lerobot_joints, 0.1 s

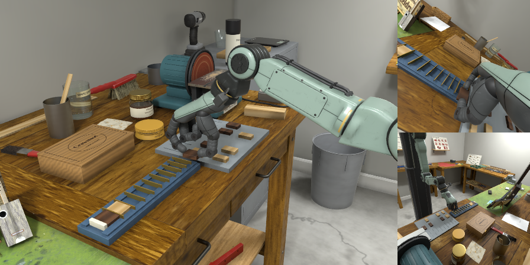R joints 5 6 102 7 -72 -6, 619 4 47, 0 6 -100, 100 5 0, 19, tips 23 30 129, 23 81 131, 8 54 76, -13 52 68. Torso joints 770. Base. Camera 151 649 463, 52 -75 -41, -83 -56 -2
{"j1.pos": 4.7, "j2.pos": 6.5, "j3.pos": 102.1, "j4.pos": 7.5, "j5.pos": -72.2, "j6.pos": -6.5, "grip.pos": 16, "thumb_x.pos": 22.5, "thumb_y.pos": 29.9, "thumb_z.pos": 129.1, "index_x.pos": 23.3, "index_y.pos": 81.0, "index_z.pos": 131.1, "middle_x.pos": 8.1, "middle_y.pos": 54.3, "middle_z.pos": 76.5, "ring_x.pos": -13.4, "ring_y.pos": 51.6, "ring_z.pos": 67.6, "t1.pos": 770.4, "forward.pos": 0.0, "left.pos": 0.0, "turn_left.pos": 0.0}

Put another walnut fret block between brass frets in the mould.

{"j1.pos": -1.8, "j2.pos": 7.2, "j3.pos": 100.9, "j4.pos": 4.8, "j5.pos": -71.2, "j6.pos": 0.1, "grip.pos": 3, "thumb_x.pos": 22.6, "thumb_y.pos": 38.7, "thumb_z.pos": 125.3, "index_x.pos": 24.8, "index_y.pos": 70.8, "index_z.pos": 126.9, "middle_x.pos": 8.1, "middle_y.pos": 54.3, "middle_z.pos": 76.4, "ring_x.pos": -13.4, "ring_y.pos": 51.3, "ring_z.pos": 68.2, "t1.pos": 770.4, "forward.pos": 0.0, "left.pos": 0.0, "turn_left.pos": 0.0}
